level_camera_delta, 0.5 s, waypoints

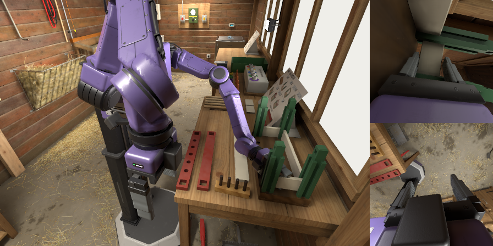R -56 311 254, 0 100 0, -34 0 -94, 94. L 348 550 486, 44 8 -89, 3 -100 -7, 61. Base. Camera 638, -1 53 85, 100 2 0

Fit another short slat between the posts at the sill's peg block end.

R500500500 L494505513508500504499 B500500500
